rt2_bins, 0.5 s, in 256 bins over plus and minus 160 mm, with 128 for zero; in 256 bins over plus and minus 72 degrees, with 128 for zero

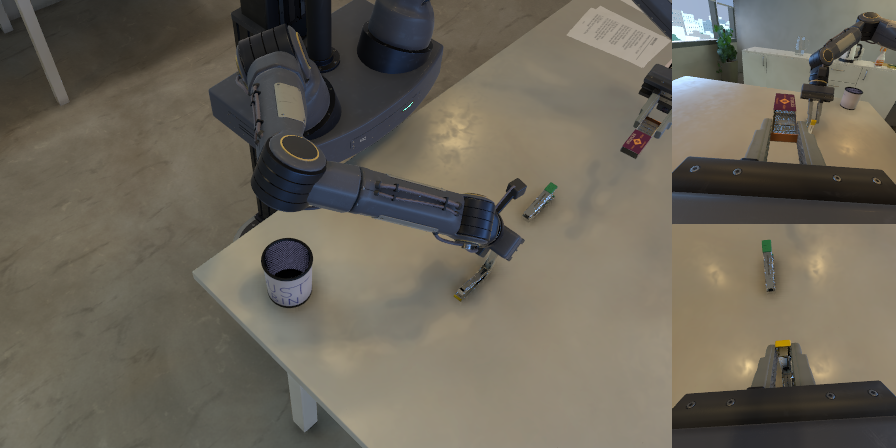R 521 -62 835, 0 59 -81, 100 0 0, 17. L 610 218 999, 9 -98 -18, -100 -10 1, 29. Base. Camera 864 -846 1923, -43 43 -79, 71 70 0

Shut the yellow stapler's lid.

0 128 128 128 128 128 128 186 128 128 128 128 128 128 203 128 128 128
